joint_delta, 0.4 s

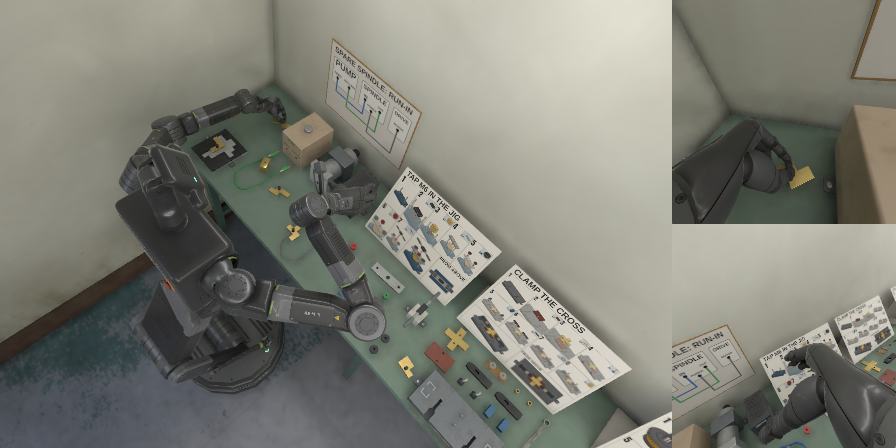R joints 90 55 -51 136 -124 103 -52, 433 -186 1303, 58 51 -64, 68 -73 4, 96, tips 15 -12 123, 21 106 124, 4 106 125, -13 107 122, -28 104 102. L joints 47 46 -43 65 52 -42 55, 648 389 930, 29 -43 -86, -84 -55 0, 0, tips 14 -35 124, 16 -56 126, 7 -45 63, -10 -42 56, -22 -41 51. Torso joints 377. Base. Camera -118 -579 2282, 39 29 -87, 74 -67 10

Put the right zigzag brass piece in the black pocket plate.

L485568529508792459143499t503483494i502517493m500500501r499500499l500500500 B500500500
